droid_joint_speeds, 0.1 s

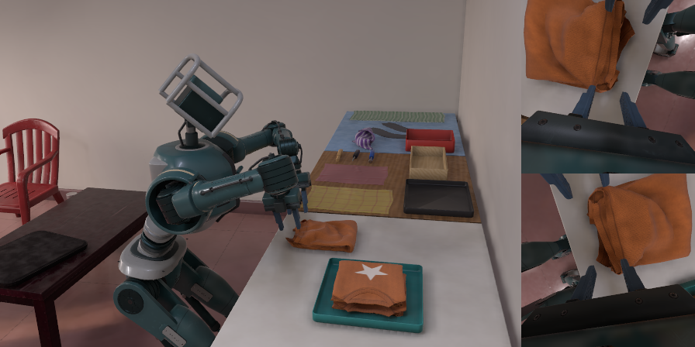R joints 112 14 -100 124 -90 67 25, 314 40 68, 19 20 -96, 98 -9 18, 45. L joints 93 65 -84 141 91 -80 -17, 322 171 68, 16 -21 -96, -98 5 -18, 45. Torso joints 217. Base. Camera 554 -1613 781, -18 93 -31, 98 18 -3

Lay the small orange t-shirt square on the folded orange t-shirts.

[0.09, 0.01, 0.10, -0.06, 0.16, 0.12, -0.10, 0.56, 0.10, -0.03, 0.10, -0.07, 0.17, -0.09, -0.03, 0.55, -0.001, 0.000, 0.000, 0.00]
